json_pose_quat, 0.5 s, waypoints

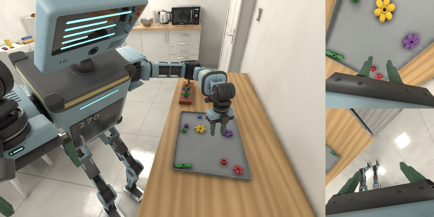R 420 -269 1145, 0 0 -100, 0 -100 0, 110. L 533 329 883, 6 -5 -100, 59 81 -1, 40. Base. Camera 712 -247 1429, -54 61 -58, 77 64 -5
{"right": {"position": [0.420, -0.269, 1.145], "rotation": [0.001, 1.000, 0.000, 0.000], "gripper": 0.110}, "left": {"position": [0.533, 0.329, 0.883], "rotation": [0.036, 0.310, 0.950, -0.015], "gripper": 0.040}, "base": [0.000, 0.000, 0.000]}

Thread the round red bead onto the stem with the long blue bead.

{"right": {"rotation": [0.000, 1.000, 0.000, 0.000]}, "left": {"position": [0.608, 0.260, 0.843], "rotation": [0.002, 0.266, 0.964, -0.002]}}
